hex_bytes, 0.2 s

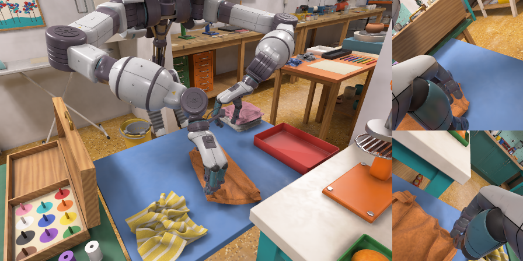R 20 518 537, -11 99 -9, 38 -5 -93, 0, tips 19 55 150, 29 66 154, 5 65 153. L 103 478 866, -6 100 -3, 96 6 27, 37, tips 21 -29 153, 30 -87 155, 6 -87 155. Base. Camera 585, -2 51 86, 100 5 0

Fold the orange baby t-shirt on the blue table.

8878027D77EA72E81AFFF800800800800800800800800800800800800800800800AFA800800800800800800800800800800800800
